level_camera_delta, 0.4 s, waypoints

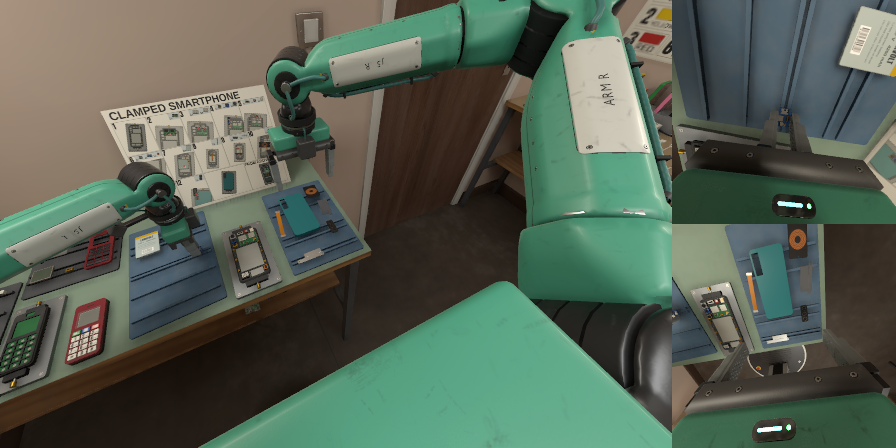R -70 355 455, 1 100 1, 90 -1 43, 110. L -361 518 376, 0 100 0, -49 0 87, 17. Base. Camera 552, 0 75 66, 100 0 0

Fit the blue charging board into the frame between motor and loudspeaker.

R500499500500500500500 L621476459500505501495 B500500500
